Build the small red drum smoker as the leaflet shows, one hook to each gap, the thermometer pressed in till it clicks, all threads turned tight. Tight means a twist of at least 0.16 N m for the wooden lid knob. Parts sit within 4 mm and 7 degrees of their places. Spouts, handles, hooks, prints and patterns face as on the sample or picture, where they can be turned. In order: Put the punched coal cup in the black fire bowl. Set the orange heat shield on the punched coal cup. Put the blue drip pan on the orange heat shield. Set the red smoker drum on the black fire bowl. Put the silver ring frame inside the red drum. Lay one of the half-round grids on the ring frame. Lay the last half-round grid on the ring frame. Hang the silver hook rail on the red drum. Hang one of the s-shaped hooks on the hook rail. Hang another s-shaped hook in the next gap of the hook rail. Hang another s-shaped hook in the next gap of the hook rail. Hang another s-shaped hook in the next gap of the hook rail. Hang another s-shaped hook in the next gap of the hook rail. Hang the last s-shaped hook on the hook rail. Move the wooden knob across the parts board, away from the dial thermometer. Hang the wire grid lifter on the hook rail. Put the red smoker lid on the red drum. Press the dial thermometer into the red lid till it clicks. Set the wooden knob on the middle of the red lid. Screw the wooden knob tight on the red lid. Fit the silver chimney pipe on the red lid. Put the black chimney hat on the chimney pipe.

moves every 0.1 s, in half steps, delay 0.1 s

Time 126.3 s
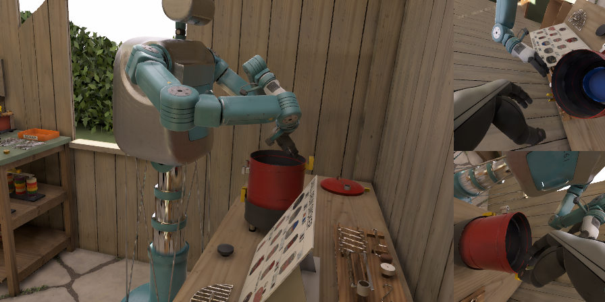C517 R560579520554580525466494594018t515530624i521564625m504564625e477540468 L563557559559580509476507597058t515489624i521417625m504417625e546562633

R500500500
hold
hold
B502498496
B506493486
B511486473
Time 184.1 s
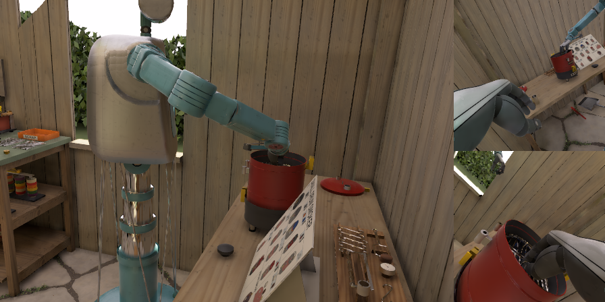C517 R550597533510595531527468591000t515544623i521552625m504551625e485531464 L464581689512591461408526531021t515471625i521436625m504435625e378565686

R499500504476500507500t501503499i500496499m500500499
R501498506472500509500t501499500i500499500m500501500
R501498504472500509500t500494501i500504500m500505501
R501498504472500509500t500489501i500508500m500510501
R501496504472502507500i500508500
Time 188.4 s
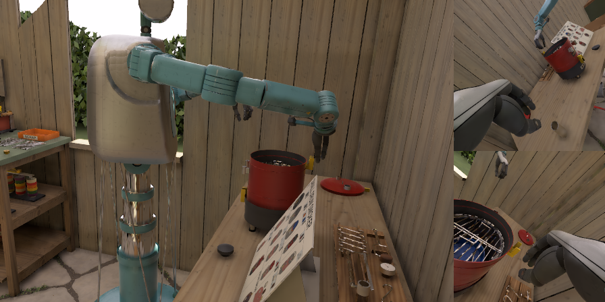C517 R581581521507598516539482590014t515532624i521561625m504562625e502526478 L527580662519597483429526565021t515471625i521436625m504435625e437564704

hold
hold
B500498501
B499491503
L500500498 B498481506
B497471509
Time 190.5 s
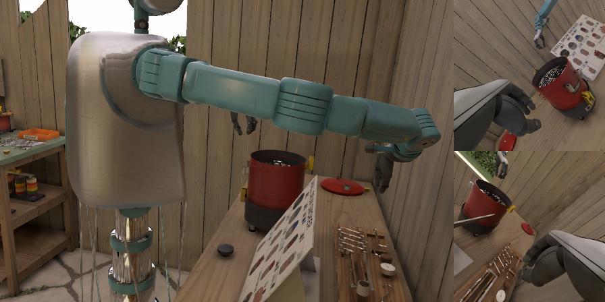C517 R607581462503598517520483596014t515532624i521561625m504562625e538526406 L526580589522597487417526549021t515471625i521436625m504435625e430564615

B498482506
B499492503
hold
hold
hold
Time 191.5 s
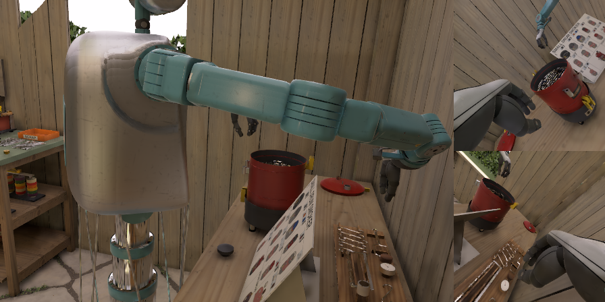C517 R607584455503599515520485597022t515528624i521565625m504566625e541526397 L526580586523597487416526548021t515471625i521436625m504435625e429564606

R471592461490502502500
R472598464490502502500
R473600466490502502500m500502500e491526496
R474598469490504502500e495528502
R479596473490504502500e496532509
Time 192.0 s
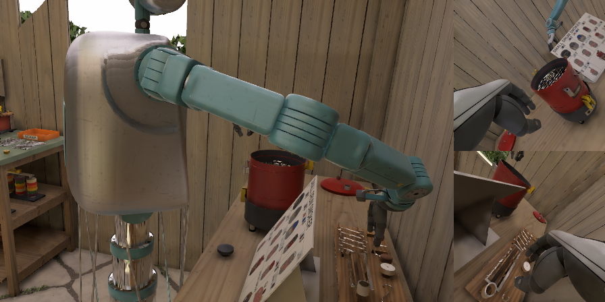C517 R599609445501600506522494597046t515516624i521577625m504577625e537533393 L526580587523597487416526547021t515471625i521436625m504435625e429564606

R482590477493502501500e499536513
R488572484493502501500
R494548493
R499524497
hold
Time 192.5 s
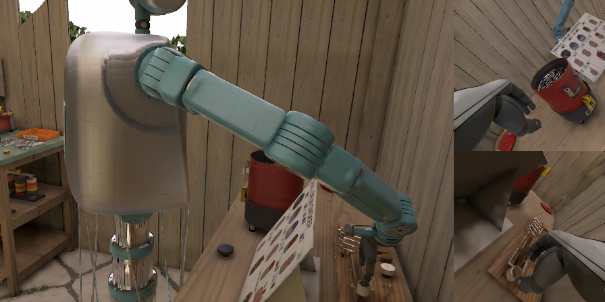C517 R596628440500600500524500597046t515516624i521577625m504577625e537541396 L526580587523597487416526547021t515471625i521436625m504435625e429564607

hold
hold
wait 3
R498518499
R499534497
R498540499497500501500
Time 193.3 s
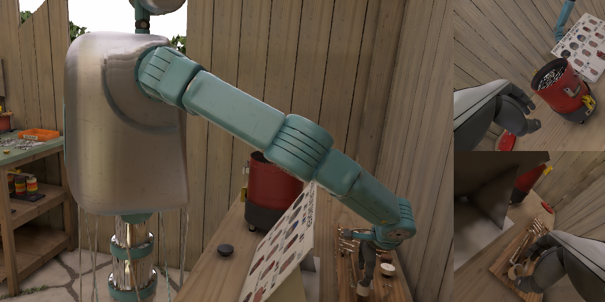C517 R596630440500600500524500597046t515516624i521577625m504577625e537543397 L526580587523597487416526547021t515471625i521436625m504435625e429564607

R500534500
R500530500
R500526500t500503500i500497500m500497500
R500516500t500509500i500492500m500492500
R500508500t500512500i500488500m500488500
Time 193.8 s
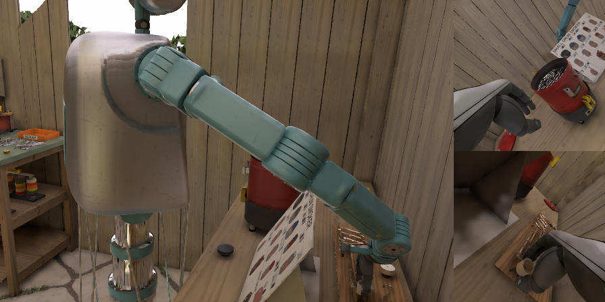C517 R596638440499600499524501597044t515517624i521576625m504576625e537549402 L526580587523597487416526547021t515471625i521436625m504435625e429564607

Rt500511500i500489500m500489500
Rt500502500i500498500m500499500
Rt501507499i500496499m500499499
Rt501514496i500493497m500497498
Rt501516495i500490497m500495498
Rt501517495i500489497m500492498
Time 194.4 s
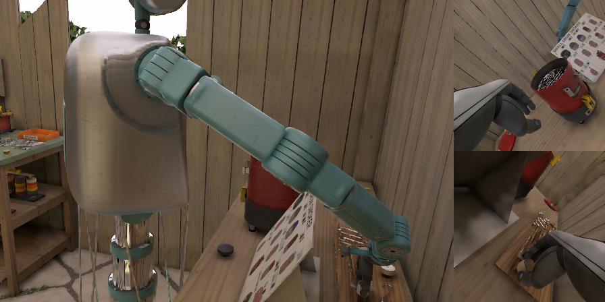C517 R596639440500600499524501597024t515528624i521566625m504568625e537550403 L526580587523597487416526547021t515471625i521436625m504435625e429564607

hold
Rt501516496
R500500500500500500500
hold
R500496500504500500500
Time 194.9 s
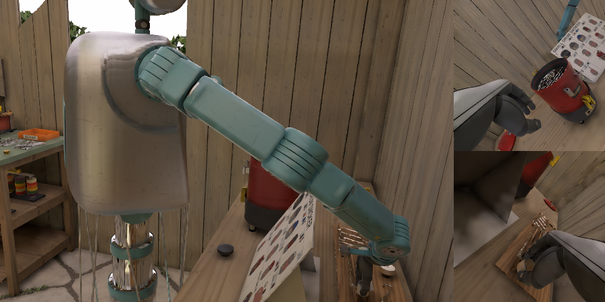C517 R596639440500600500524500597023t516528624i521565625m504568625e537550403 L526580587523597487416526547021t515471625i521436625m504435625e429564607

R499486497510500498500
R500472496512500497500
R499458497512500497500
R500440500510500498500t501511497i499492498
R499420502507500499500
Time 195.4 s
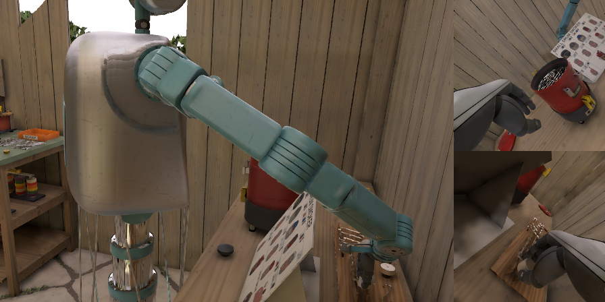C517 R595632440502600508524492597021t515530624i522564625m504566625e535548398 L526580587523597487416526547021t515471625i521436625m504435625e429564607

R494404508t501512497i499491498
R487394514t501514496i499489497m500493498
R480392522t502516495i499488496m501492497
R472396529502498501500
R463400538m501492497
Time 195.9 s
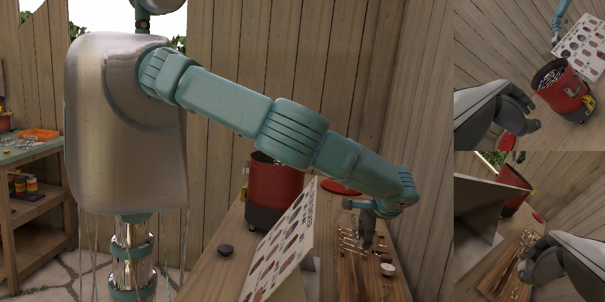C517 R592606444503599510524490596020t515530624i522564625m504566626e531534386 L526580587523597487416526547021t515471625i521436625m504435625e429564607

R456404544
R452410549
R448414553
R445420559500498500500
R441424564
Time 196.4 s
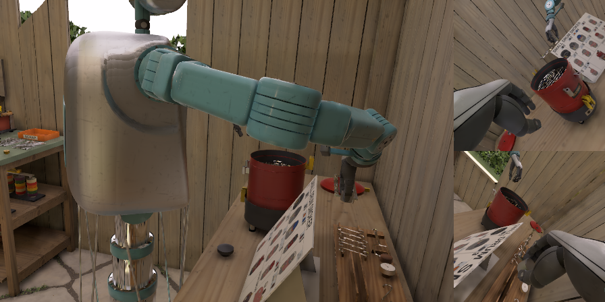C517 R580582456503599510523490597020t515529624i522564625m504566626e526525379 L526580587523597487416526547021t515471625i521436625m504435625e429564607

R439430565
R436434566
R434438569
R432444570e523480521
R430446574e528480526
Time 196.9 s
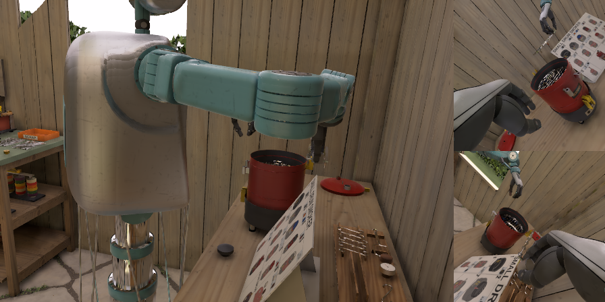C517 R564565474503599510523490597020t515529624i522564625m504566626e527522380 L526580586523597487416526547021t515471625i521436625m504435625e429564607

R430450574502498501500
R427454575
R427456575
R427460577
R427464577e547470578
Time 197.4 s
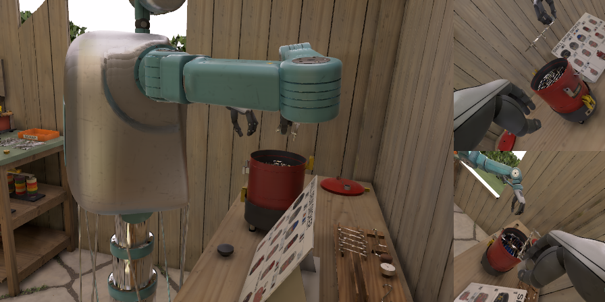C517 R545552493503599510522490597020t515529624i522564625m504566626e537517391 L526580587523597487416526547021t515471625i521436625m504435625e429564606

R424468578
R424470578
R423476580
R422480581502498501500
R427494575
